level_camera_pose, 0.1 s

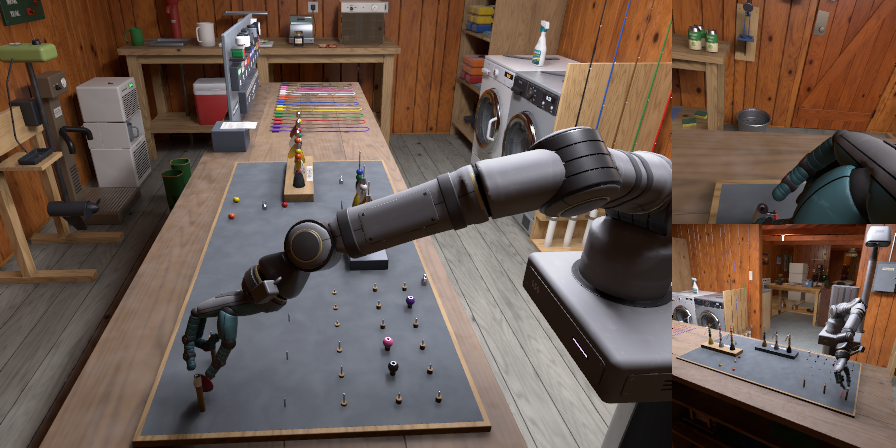R -172 454 469, -25 83 -50, -90 0 44, 9, tips 13 24 104, 13 55 105, 6 37 62. Base. Camera 535, 0 46 89, 100 0 0
R457614367475583450410500544009t500500500i500500500m500500500 B500500500

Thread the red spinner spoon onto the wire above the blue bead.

R457615366475583450410499544009m500500499
